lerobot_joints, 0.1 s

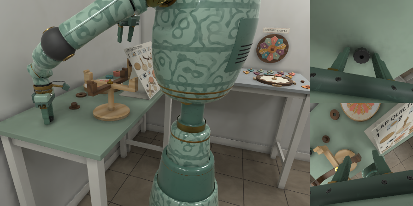R joints 88 10 -85 108 114 -122 -38, 393 14 321, 27 -3 -96, -8 -100 1, 50. L joints 45 44 -65 62 88 -78 87, 463 400 15, 0 0 -100, -76 65 0, 54. Torso joints 487. Base. Camera -398 754 434, 58 -72 -38, -77 -63 2
{"right_j1.pos": 87.6, "right_j2.pos": 10.2, "right_j3.pos": -85.1, "right_j4.pos": 107.5, "right_j5.pos": 114.0, "right_j6.pos": -122.1, "right_j7.pos": -38.4, "right_grip.pos": 46, "left_j1.pos": 45.1, "left_j2.pos": 44.4, "left_j3.pos": -65.3, "left_j4.pos": 61.6, "left_j5.pos": 88.0, "left_j6.pos": -78.3, "left_j7.pos": 86.9, "left_grip.pos": 49, "t1.pos": 487.2, "forward.pos": 0.0, "left.pos": 0.0, "turn_left.pos": 0.0}

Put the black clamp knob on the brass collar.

{"right_j1.pos": 87.6, "right_j2.pos": 10.1, "right_j3.pos": -85.1, "right_j4.pos": 107.4, "right_j5.pos": 113.9, "right_j6.pos": -122.1, "right_j7.pos": -38.5, "right_grip.pos": 40, "left_j1.pos": 45.1, "left_j2.pos": 44.3, "left_j3.pos": -65.3, "left_j4.pos": 61.3, "left_j5.pos": 88.0, "left_j6.pos": -78.2, "left_j7.pos": 86.7, "left_grip.pos": 12, "t1.pos": 487.2, "forward.pos": 0.1, "left.pos": 0.0, "turn_left.pos": 0.0}
